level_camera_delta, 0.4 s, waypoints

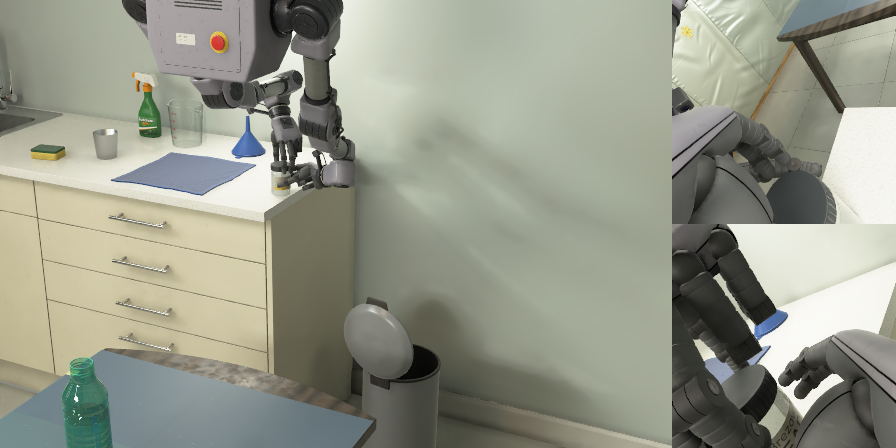R -144 904 2706, -91 38 15, 17 0 99, 85, tips 15 -2 124, 25 98 125, 5 97 125, -11 40 66, -27 38 59. L -152 858 2707, -1 100 1, -38 -1 93, 78, tips 16 0 125, 25 -93 126, 5 -93 125, -11 -40 66, -27 -37 59. Base. Camera 1859, 0 36 93, 100 -1 0

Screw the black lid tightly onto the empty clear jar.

R535482494500500500499t500500500i500498500m500499500r500500500l500500500 L497480499499454498502t499501500i500499500m500498500r500500499l500500500 B500500500
